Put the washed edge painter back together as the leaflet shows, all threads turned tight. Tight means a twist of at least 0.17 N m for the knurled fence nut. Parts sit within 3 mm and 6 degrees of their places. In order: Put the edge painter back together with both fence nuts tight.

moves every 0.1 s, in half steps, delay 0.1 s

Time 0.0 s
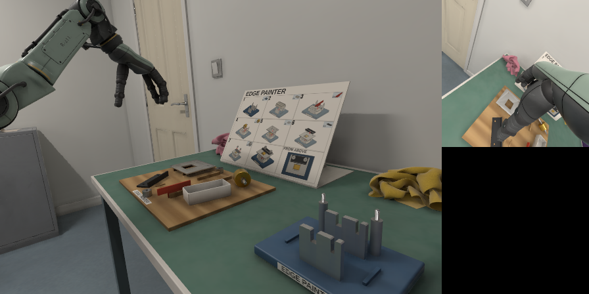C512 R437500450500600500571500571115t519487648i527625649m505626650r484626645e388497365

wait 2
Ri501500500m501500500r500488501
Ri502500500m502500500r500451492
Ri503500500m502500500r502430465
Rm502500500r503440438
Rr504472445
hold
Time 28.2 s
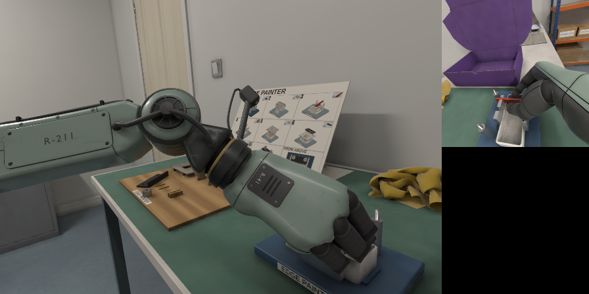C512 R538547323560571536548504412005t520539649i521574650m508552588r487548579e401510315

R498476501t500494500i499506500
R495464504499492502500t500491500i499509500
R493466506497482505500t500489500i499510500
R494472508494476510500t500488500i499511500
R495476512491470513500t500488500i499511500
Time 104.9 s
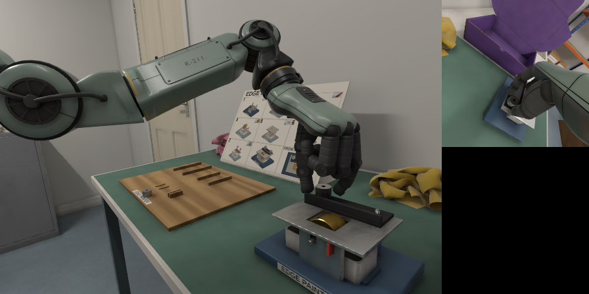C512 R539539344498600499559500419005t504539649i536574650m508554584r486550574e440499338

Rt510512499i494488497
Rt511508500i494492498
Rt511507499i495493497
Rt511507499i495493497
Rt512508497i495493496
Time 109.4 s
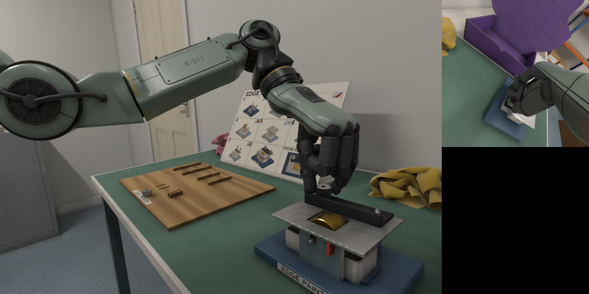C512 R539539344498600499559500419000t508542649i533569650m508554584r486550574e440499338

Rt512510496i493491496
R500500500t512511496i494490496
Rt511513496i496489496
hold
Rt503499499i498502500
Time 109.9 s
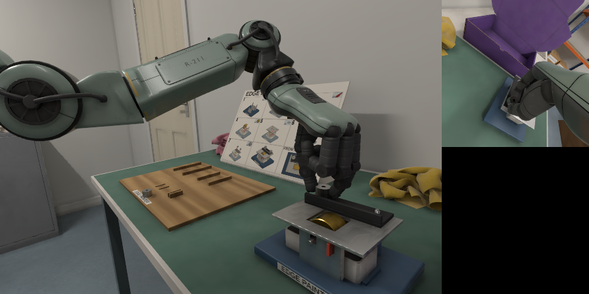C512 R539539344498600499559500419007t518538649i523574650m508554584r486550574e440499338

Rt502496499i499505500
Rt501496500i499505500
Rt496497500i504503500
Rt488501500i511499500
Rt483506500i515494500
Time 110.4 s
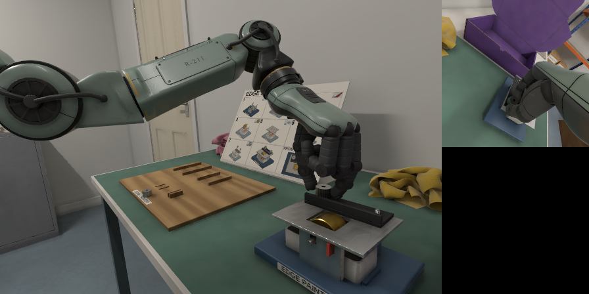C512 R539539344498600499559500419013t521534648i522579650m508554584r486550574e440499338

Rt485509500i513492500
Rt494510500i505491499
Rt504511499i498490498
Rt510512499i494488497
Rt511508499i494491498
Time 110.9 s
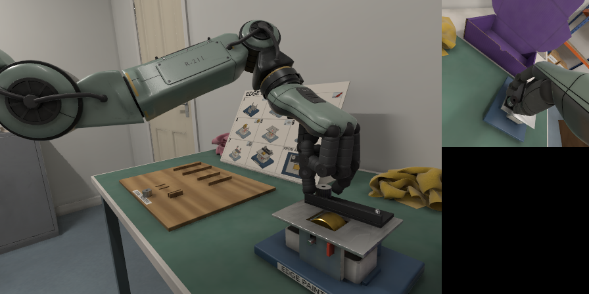C512 R539539344498600499559500419000t504544649i536569649m508554584r486550574e440499338

R500500500t511507499i495493498
Ri495493497
Rt512508498i495493496
Rt512509497i494492496
Rt513509496i493492496
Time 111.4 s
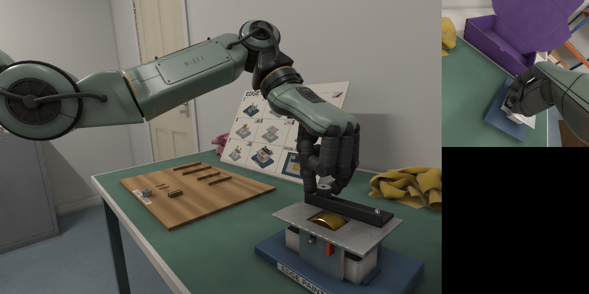C512 R539539344498600499559500419001t508542649i532570650m508554584r486550574e440499338

Rt513511496i493491496
Rt511512496i494489496
Rt509513496
Rt504500499i498501500
Rt502497499i499503500
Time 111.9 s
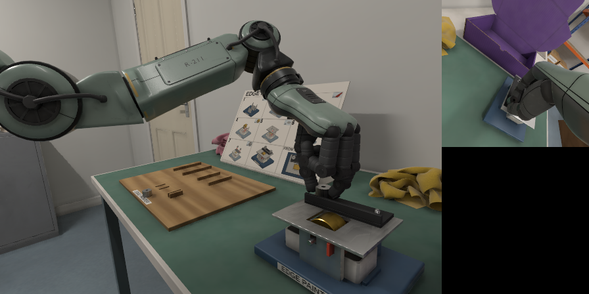C512 R539539344498600499559500419007t520538649i521575650m508554584r486550574e440499338

Rt501495500i499505500
Rt498497500i502503500
Rt491499500i508501500
Rt485504500i514496500
Rt484508500i515492500
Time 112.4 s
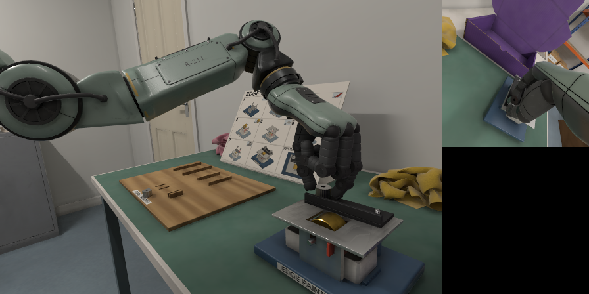C512 R539539344498600499559500419013t518534648i524579650m508554584r486550574e440499338

Rt490509500i509491500
Rt500511500i501491499
Rt508512499i494489497
Rt510512498i493488496
Rt511507499i495492497
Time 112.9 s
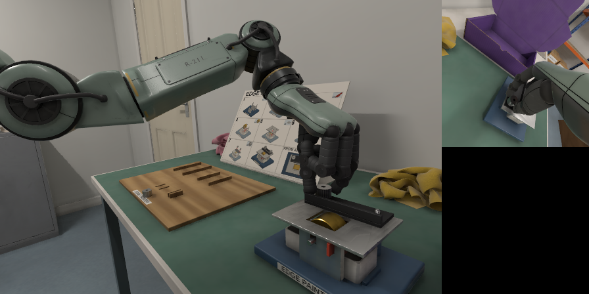C512 R539539344498600499559501419000t505545649i536568649m508554584r486550574e440499338

Ri495493497
Rt512507499i495493497
Rt512508498i494493497
Rt513509497i494492496
Rt513510496i493491496
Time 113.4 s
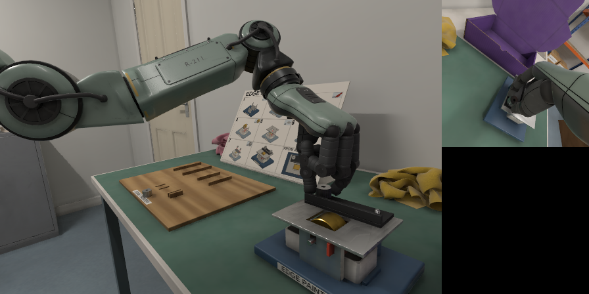C512 R539539344498600499559500419002t509542649i532571650m508554584r486550574e440499338

Rt512511496i494490496
Rt510512495i495489496
Rt508513496
Rt502499499i498502500
Rt501496500i499505500
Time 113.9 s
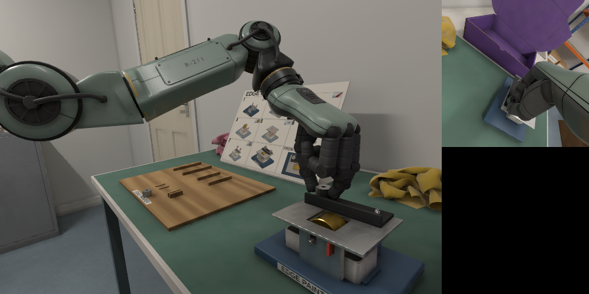C512 R539539344498600499559500419007t521538649i521575650m508554584r486550574e440499338

Rt500496500i500505500
Rt494498500i505502500
Rt487502500i512498500
Rt483506500i515493500
Rt487509500i512491500
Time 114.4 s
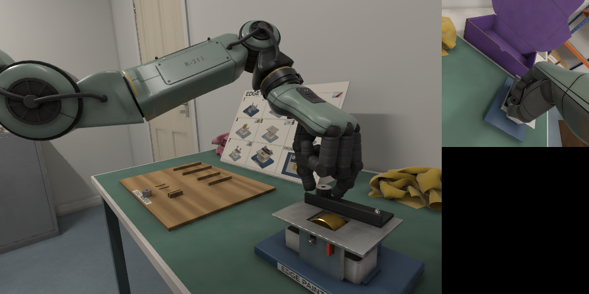C512 R539539344498600499559500419012t515535648i526579650m508554584r486550574e440499338

Rt496509499i504491499
Rt506511499i497490498
Rt510512499i493488497
Rt511508500i495492498
Ri495493497
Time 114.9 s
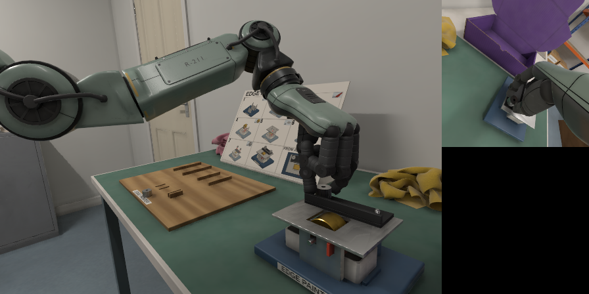C512 R539539344498600499559500419000t506545648i535568649m508554584r486550574e440499338

Rt511507499i495493497
Rt512507497i494493496
Rt513508497i494492496
Rt513509496i494491496
Rt512511496i494490496
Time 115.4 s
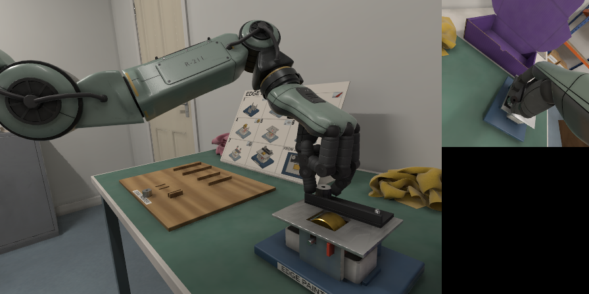C512 R539539344498600499559500419003t511540649i530572650m508554584r486550574e440499338

Rt511512496i495489496
Rt509513496
Rt503500500i497501500
Rt502497500i499504500
Rt501496500i499505500
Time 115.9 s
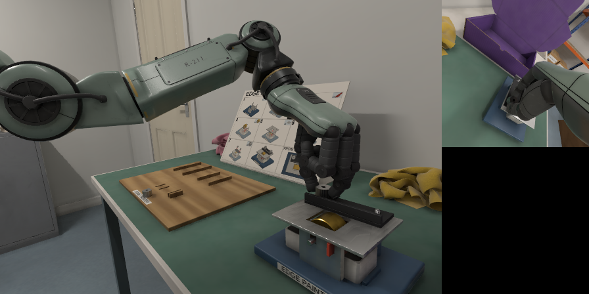C512 R539539344498600499559500419007t521538649i521575650m508554584r486550574e440499338

Rt497497500i503503500
Rt489500500i509500500
Rt484505500i514495500
Rt485508500i514492500
Rt492509499i507492499
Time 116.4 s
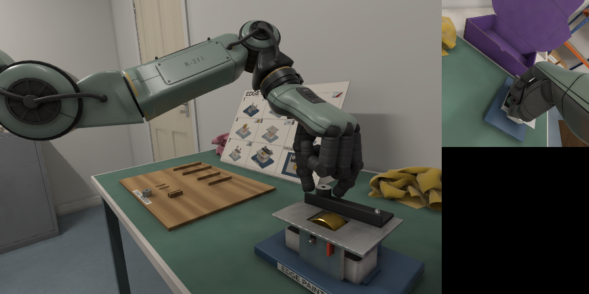C512 R539539344498600499559500419011t511536649i530578650m508554584r486550574e440499338

Rt502510499i499490498
Rt509512498i494488497
Rt510512498i494488497
Rt510507500i495492498
Rt511507499i495493497
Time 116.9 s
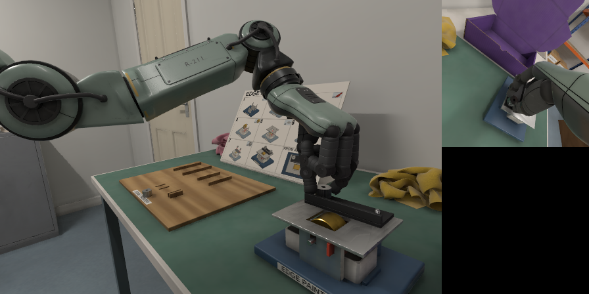C512 R539539344498600499559500419000t506545648i535568649m508554584r486550574e440499338

Rt512507498i494493496
Rt513508497i494493496
Rt513509497i494492496
Rt513511496i494491496
R500500500t511512496i494489496
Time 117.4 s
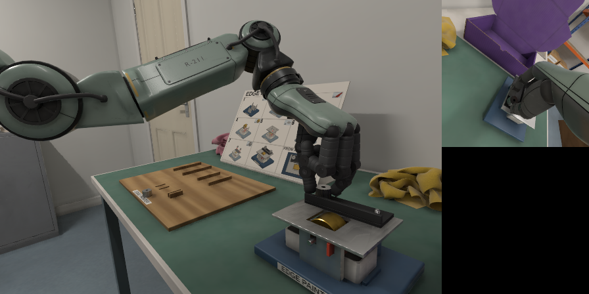C512 R539539344498600499559500419004t512540649i529573650m508554584r486550574e440499338

Rt510513496
Ri499488497
Rt502498499i499503500
Rt501495499i499505500
Rt499495500i501505500
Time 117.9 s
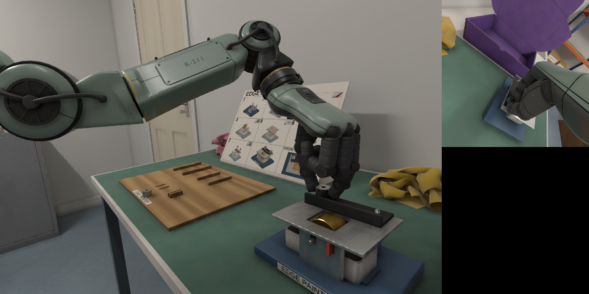C512 R539539344498600499559500419007t521538649i521575650m508554584r486550574e440499338

Rt492498500i506502500
Rt486503500i513497500
Rt483508500i515492500
Rt489509500i511491500
Rt498510500i502491499
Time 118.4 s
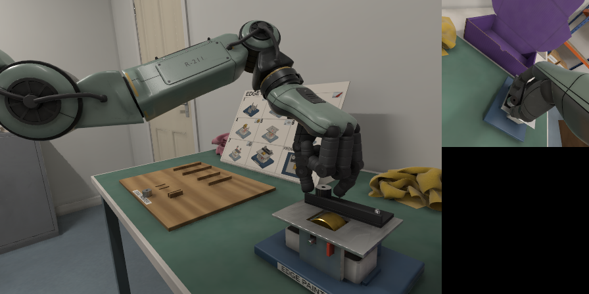C512 R539539344498600499559500419009t508537648i533576650m508554584r486550574e440499338

Rt507512499i496489497
Rt510512498i493488496
Rt511507499i495492498
Rt511507499i495493498
Ri495493497
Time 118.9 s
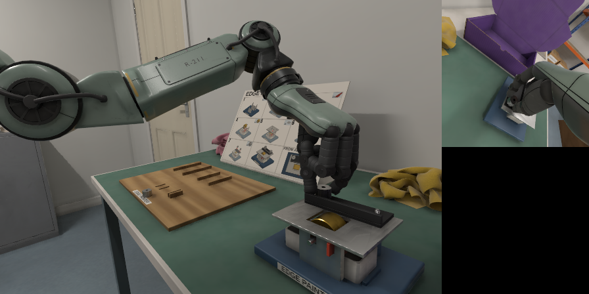C512 R539539344498600499559500419000t506545648i535568649m508554584r486550574e440499338

Rt512508498i494493496
Rt512509497i493492496
Rt513510496i493491496
Rt512511496i494490496
Rt511513495i496489496
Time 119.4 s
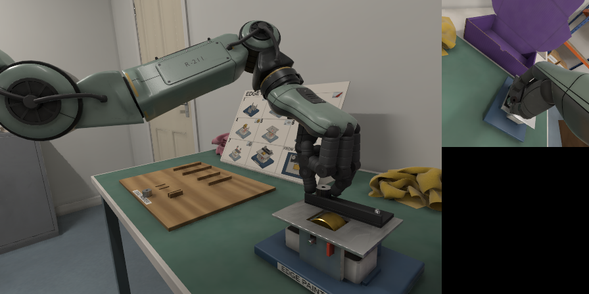C512 R539539344498600499559500419005t513539649i527573650m508554584r486550574e440499338

hold
Rt503499499i498502500
Rt502496500i499505500
Rt501496500i499505500
Rt495497500i504503500
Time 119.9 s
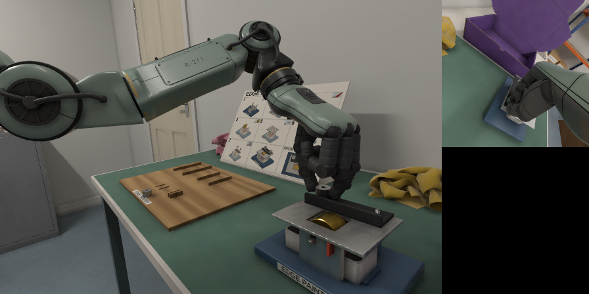C512 R539539344498600499559500419010t521536648i521577650m508554584r486550574e440499338

Rt488501500i511499500
Rt483506500i515494500
Rt486509500i513492500
Rt494510500i505491500
Rt504511499i498490498
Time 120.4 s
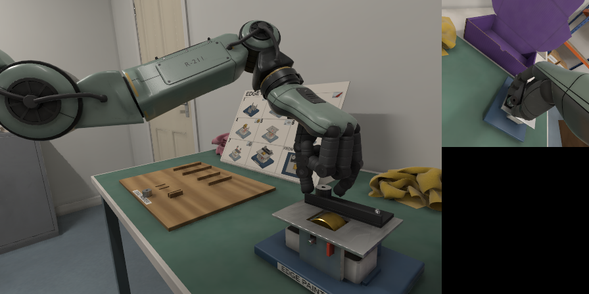C512 R539539344498600499559500419006t505539649i536575650m508554584r486550574e440499338

Rt509512499i493488497
Rt511508499
R500500500t511507499i495492497
Rt511507499i495493497
Rt512507498i495493496
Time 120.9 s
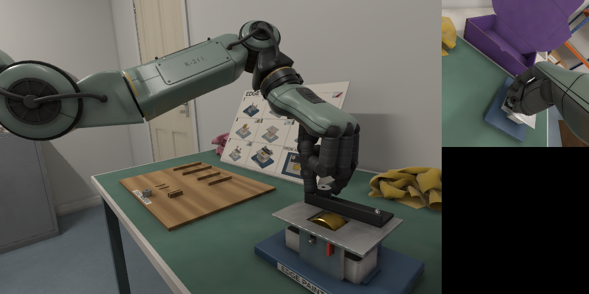C512 R539539344498600499559500419000t506544649i534569650m508554584r486550574e440499338

Rt513508497i494492496
Rt513509497i494491496
Rt512511496i493490496
Rt511512496i494489496
Rt510513496
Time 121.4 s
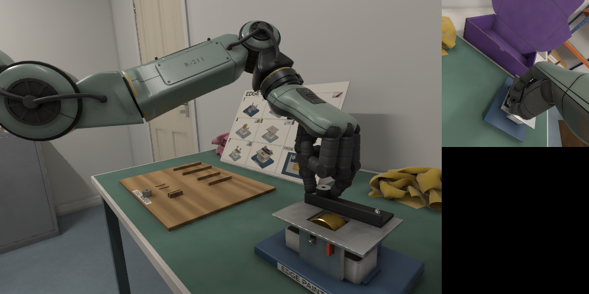C512 R539539344498600499559500419006t515539649i526574650m508554584r486550574e440499338

Rt504500499i498501500
Rt502497499i499503500
Rt501495500i499505500
Rt498497500i502503500
Rt491499500i508501500
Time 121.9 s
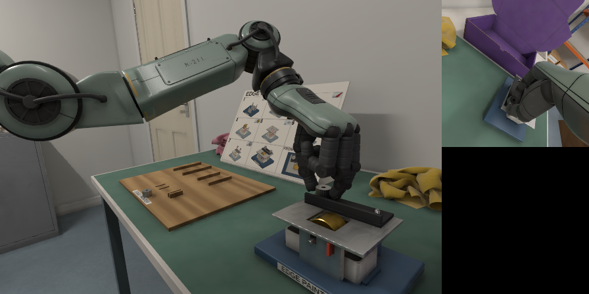C512 R539539344498600499559500419011t521536648i520578650m508554584r486550574e440499338

Rt485504500i514496500
Rt484508500i515492500
Rt490509500i509491500
Rt500510499i501490498
Rt508512499i495489497
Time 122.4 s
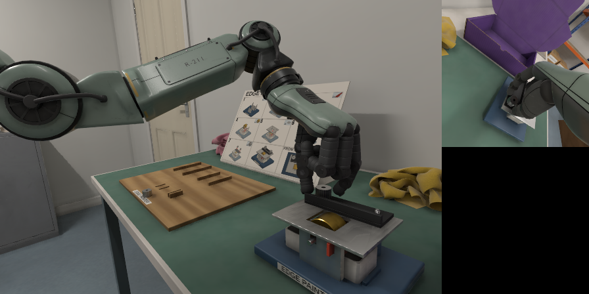C512 R539539344498600499559500419003t504540649i538572650m508554584r486550574e440499338

Rt510512498i493488496
Rt510507500i494493498
Rt511507499
Rt512507499i495493497
Rt512508497i494493496
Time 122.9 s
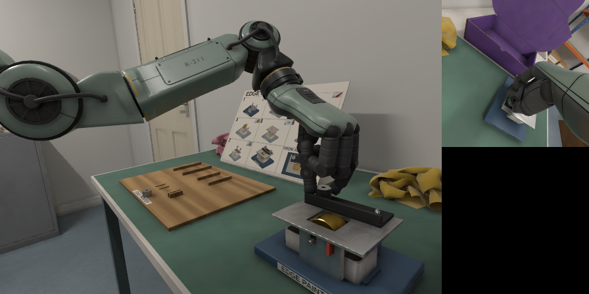C512 R539539345498600499559500419000t507543649i533569650m508554584r486550574e440499338

Rt512509497i493492496
Rt512510496i493491496
Rt512512496i495489496
Ri496489496
Rt508513496
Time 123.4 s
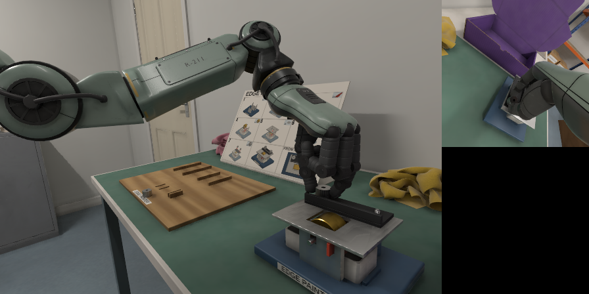C512 R539539344498600499559500419006t517538649i524574650m508554584r486550574e440499338

Rt502499499i498502500
Rt501495499i500505500
Rt499495500
R500500500t493497500i505502500
Rt487502500i512498500
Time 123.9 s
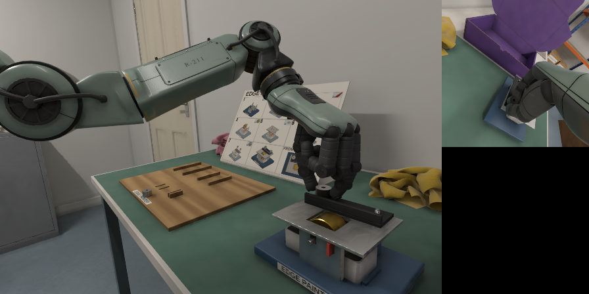C512 R539539344498600499559500419012t521535648i521579650m508554584r486550574e440499338

Rt484507500i515493500
Rt488510500i512492500
Rt496510500i504491499
Rt505511499i497489498
Rt509512498i493488496
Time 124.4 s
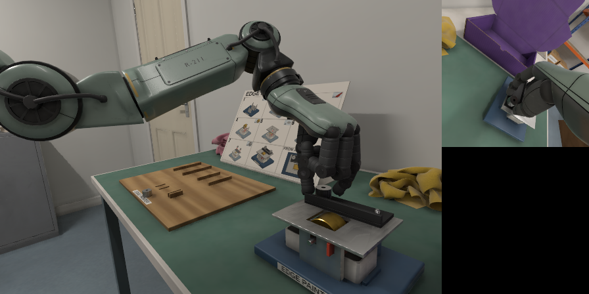C512 R539539344498600499559500419001t504542649i538571650m508554584r486550574e440499338

Rt511508499i494492497
hold
Rt511507499i495493497
Rt512508498i495493497
Rt513508497i494492496
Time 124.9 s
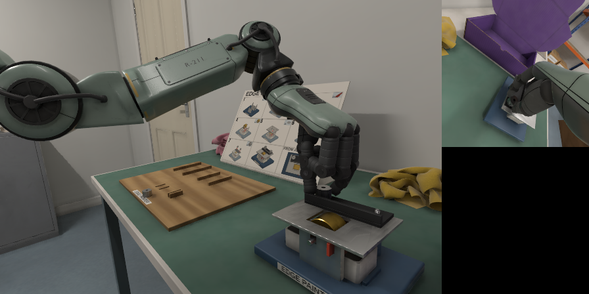C512 R539539344498600499559500419000t507543649i533569650m508554584r486550574e440499338

Rt513510496i493491496
Rt512511496i493490496
Rt511512496i495489496
hold
Rt503500499i498501500
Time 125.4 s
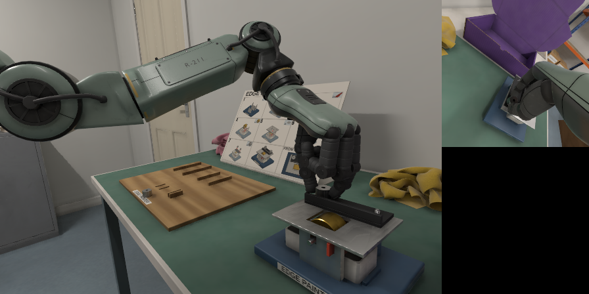C512 R539539344498600499559500419007t518538649i523574650m508554584r486550574e440499338

Rt502497499i499504500
Rt501496500i499505500
Rt497497500i502503500
Rt490500500i509500500
Rt484505500i514495500
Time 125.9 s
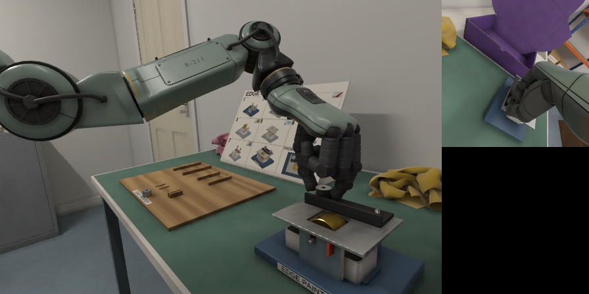C512 R539539344498600499559500419013t521534648i521579650m508554584r486550574e440499338

Rt484508500i514492500
Rt492509500i507492500
Rt502511499i499490498
Rt509513499i494488497
Rt510512498i494489496
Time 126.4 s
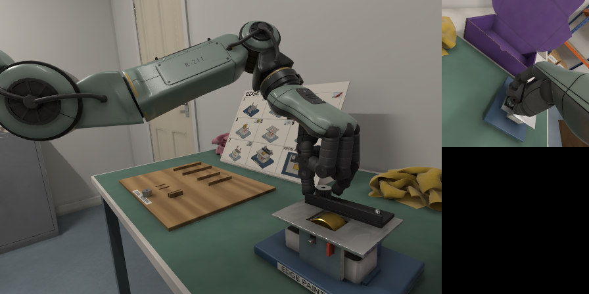C512 R539539344498600499559500419000t504544649i537569650m508554584r486550574e440499338

Rt510507499i495492497
Rt511507499i495493497
Rt512507498i495493497
Rt513508497i494492496
Rt513509497i493492496
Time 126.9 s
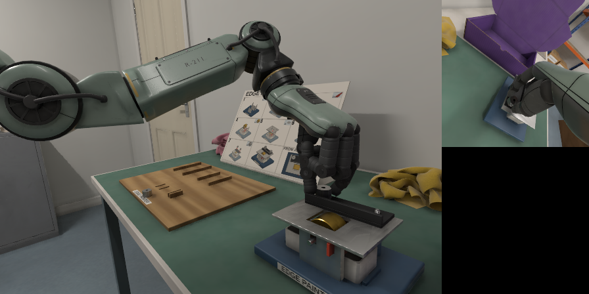C512 R539539344498600499559500419000t508542649i532570650m508554584r486550574e440499338

Rt513510496i493491496
Rt511512496i494489496
Rt510513496
Ri499488497
Rt502498499i499503500
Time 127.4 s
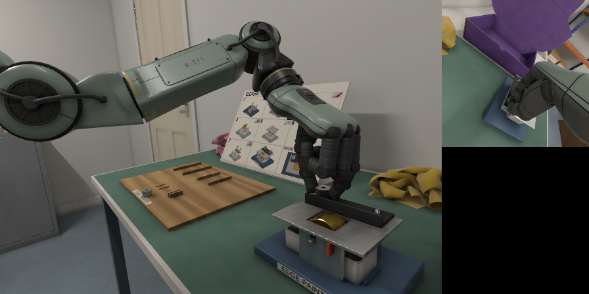C512 R539539344498600499559500419007t520538649i521575650m508554584r486550574e440499338

Rt500495500i499505500
Rt498496500i501505500
Rt492498500i507502500
Rt486503500i513497500
Rt484507500i515493500
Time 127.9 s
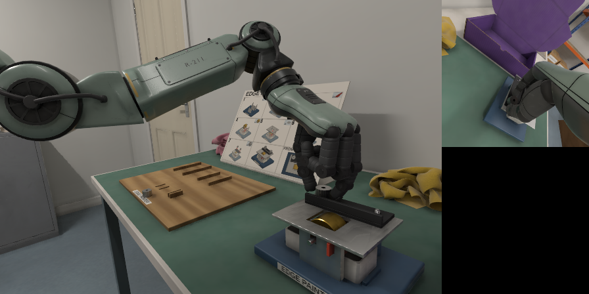C512 R539539344498600499559500419013t519534649i523580650m508554584r486550574e440499338

Rt489509500i510491500
Rt498510500i502491499
Rt507512499i496489497
Rt510513498i493488496
Rt511508499i495492498
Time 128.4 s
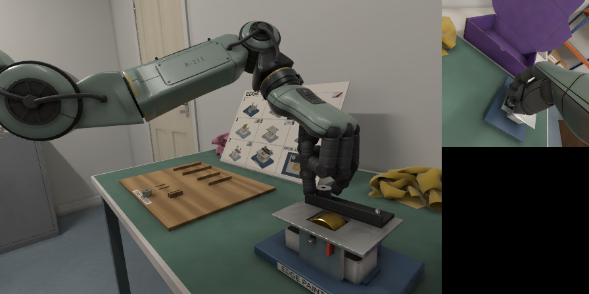C512 R539539344498600499559500419000t505544649i536568649m508554584r486550574e440499338

Rt511507499
Rt512507498i495492497
Rt512508497i494492496
Rt512509497i493492496
Rt512510496i493491496
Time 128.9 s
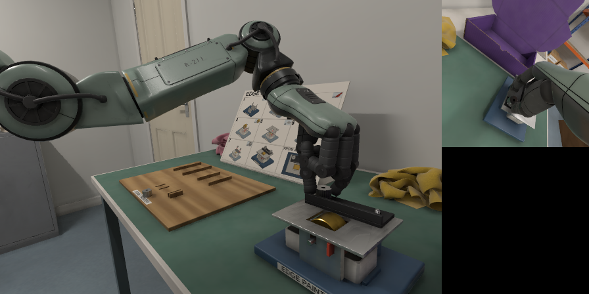C512 R539539344498600499559500419002t509541649i532571650m508554584r486550574e440499338

Rt512512496i494490496
Rt511513496i495489496
hold
Rt504499500i498502500
Rt502496499i499505500
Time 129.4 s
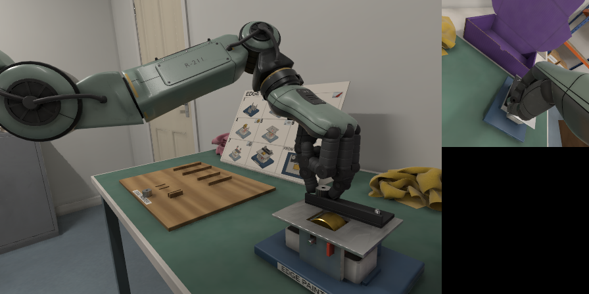C512 R539539344498600499559500419007t519538649i521574650m508554584r486550574e440499338

hold
Rt496497500i504503500
Rt489501500i511499500
Rt483506500i515494500
Rt485509500i513492500
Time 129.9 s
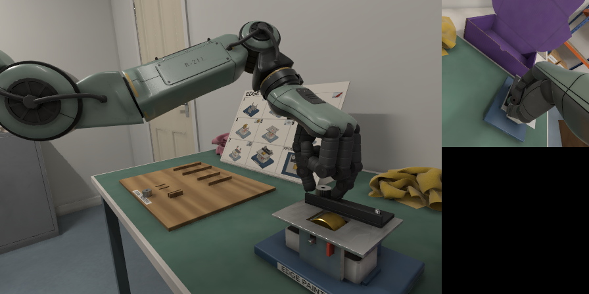C512 R539539344498600499559500419013t516534649i525579650m508554584r486550574e440499338

Rt494509500i506491499
Rt504511499i498490498
Rt510513498i494488496
Rt511508499i494491497
R500500500i495493497
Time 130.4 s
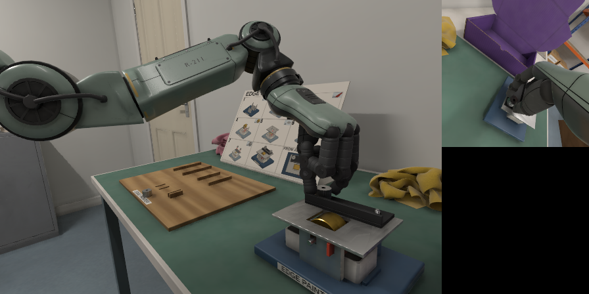C512 R539539344498600499559501419000t506545648i536568649m508554584r486550574e440499338

Rt511507499i495493497
Rt512507498i494493497
Rt513507498i493493497
Rt514508497i493492496
Rt515509497i494491496
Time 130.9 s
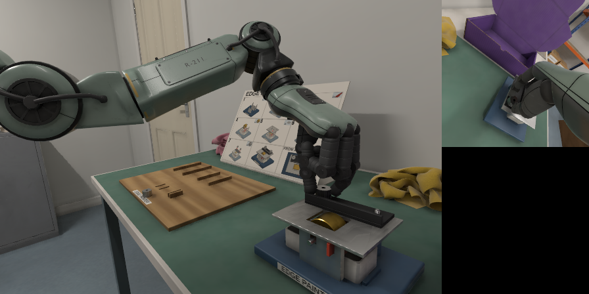C512 R539539344498600499559500419002t509542648i529572650m508554584r486550574e440499338

Ri495490496
Rt513512497
Rt508512497
Rt507506498i499494498
Rt506498499i498502500
